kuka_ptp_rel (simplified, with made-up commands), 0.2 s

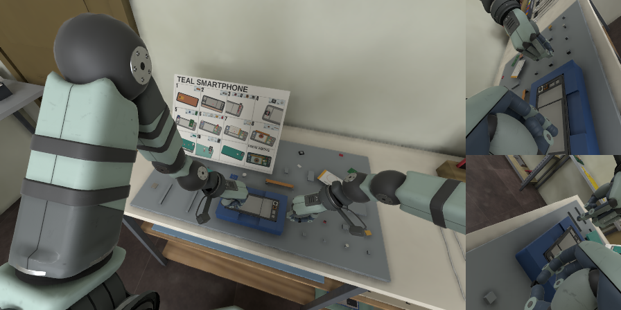R joints 109 26 48 98 19 -31 -112, 447 -51 60, 0 0 -100, -24 97 1, 0, tips 15 30 90, 16 47 92, 6 38 54, -9 36 48. L joints 138 6 -8 132 -36 13 -65, 406 128 91, 2 -3 -100, -60 80 -4, 0, tips 18 -37 67, 15 -40 104, 5 -36 62, -8 -33 56. Torso joints 762. Base. Head 22 48. Camera 128 29 643, 62 25 -74, 37 -93 0

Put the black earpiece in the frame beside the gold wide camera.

R: PTP_REL {A1 -1.76, A2 -3.63, A3 3.08, A4 0.07, A5 -0.33, A6 7.22, A7 8.38}
L: PTP_REL {A1 -0.32, A2 0.24, A3 -0.81, A4 0.36, A5 0.23, A6 -0.47, A7 -0.71}
L: GRIP(0.1)
